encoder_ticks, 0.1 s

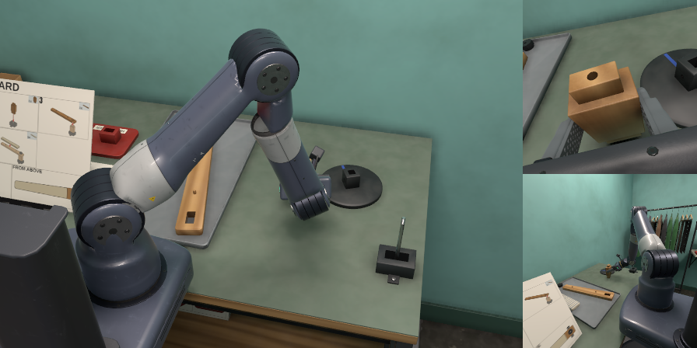R joints 56 58 101 97 56 -157, 464 -267 80, 84 22 -49, 26 -97 1, 59. Torso joints 542. Base. Camera -606 -467 1008, 74 21 -64, 25 -97 -2
2681,2707,3202,3150,2682,265,59,542,0,0,2048

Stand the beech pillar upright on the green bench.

2681,2716,3199,3154,2683,258,50,542,0,0,2048
